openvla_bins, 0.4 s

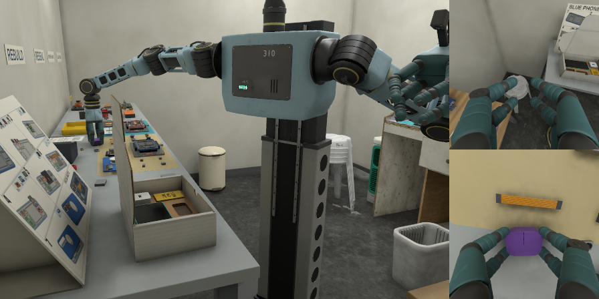R -537 -39 1417, 0 97 25, 48 22 -85, 44, tips 19 -30 131, 19 30 131, -19 30 131, -19 -30 131. L 286 -66 521, -68 67 -30, -56 -21 80, 20, tips 19 18 131, 19 -18 131, -19 -18 131, -19 18 131. Base. Camera 1166, 0 -97 -26

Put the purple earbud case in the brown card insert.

135 109 109 128 128 128 66 128 128 128 128 128 128 128 128 128 128 128 128 128 128 128 128 128 128 45 128 128 128 128 128 128 128 128 128 128 128 128 128 128 128
